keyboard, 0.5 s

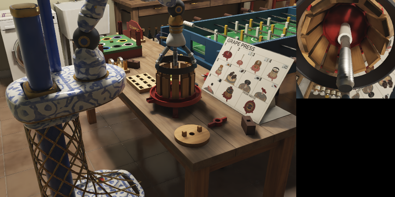R 107 500 1353, -1 100 1, 88 1 47, 142, tips 0 -97 136, 85 49 137, -83 48 137. Base. Camera 707, -2 45 89, 100 4 0

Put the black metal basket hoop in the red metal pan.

> f20 s1
